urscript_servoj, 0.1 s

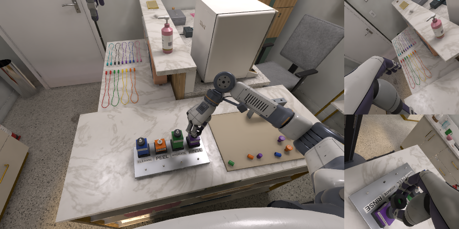R joints 41 47 -45 102 95 -89 -72, 443 -191 158, 0 -1 -100, -39 92 -1, 26, tips 15 26 124, 24 68 126, 7 67 125, -10 42 56, -22 41 51. L joints 106 20 -65 78 66 -102 51, 620 80 560, 0 0 -100, -100 0 0, 96, tips 15 12 123, 21 -106 124, 4 -106 125, -13 -107 122, -28 -104 102. Torso joints 802. Base. Camera 125 -16 688, 62 -13 -77, -20 -98 0
servoj([0.7090, 0.8231, -0.7812, 1.7717, 1.6586, -1.5483, -1.2479]) # right
rq_move(185) # right
set_thumb([0.015, 0.026, 0.124]) # right
set_index([0.024, 0.068, 0.126]) # right
set_middle([0.007, 0.067, 0.125]) # right
set_ring([-0.010, 0.042, 0.056]) # right
set_little([-0.022, 0.041, 0.051]) # right
servoj([1.8466, 0.3575, -1.1285, 1.3633, 1.1599, -1.7820, 0.8841]) # left
rq_move(0) # left
set_thumb([0.015, 0.012, 0.123]) # left
set_index([0.021, -0.106, 0.124]) # left
set_middle([0.004, -0.106, 0.125]) # left
set_ring([-0.013, -0.107, 0.122]) # left
set_little([-0.028, -0.104, 0.102]) # left
set_torso([0.802])
set_base([0.000, 0.000, 0.0000])

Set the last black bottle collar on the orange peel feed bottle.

servoj([0.8152, 0.6676, -0.8468, 1.7232, 1.6431, -1.6430, -1.2543]) # right
rq_move(225) # right
set_thumb([0.017, 0.043, 0.119]) # right
set_index([0.023, 0.059, 0.123]) # right
set_middle([0.006, 0.059, 0.122]) # right
set_ring([-0.011, 0.042, 0.057]) # right
set_little([-0.021, 0.041, 0.051]) # right
servoj([1.8460, 0.3585, -1.1279, 1.3645, 1.1603, -1.7815, 0.8846]) # left
set_base([0.000, 0.000, 0.0002])
